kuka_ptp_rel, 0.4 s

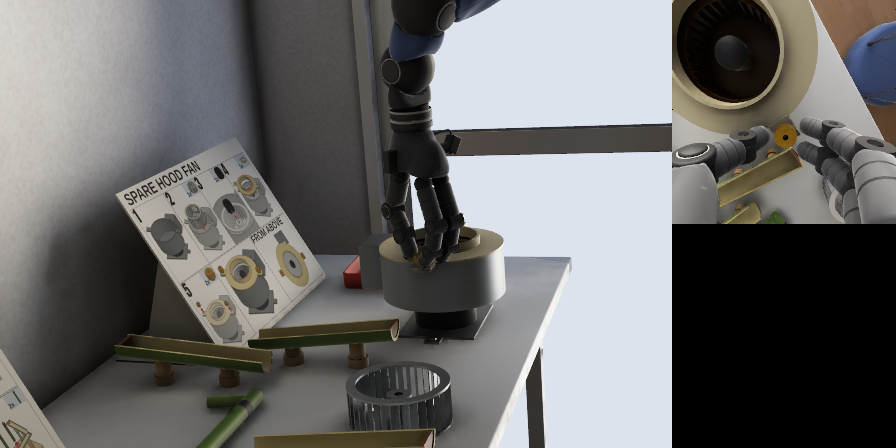R joints 127 33 -122 112 -70 24 12, 710 -171 953, 0 0 -100, -89 46 0, 32, tips 0 -28 176, 15 26 178, -15 26 178. Torso joints 540. Base. Camera 38 1237 1412, 48 -84 -26, -87 -48 -9

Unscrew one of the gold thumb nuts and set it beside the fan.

PTP_REL {A1 -1.97, A2 1.18, A3 3.11, A4 0.13, A5 -2.73, A6 -1.13, A7 40.55}
GRIP(31.5)
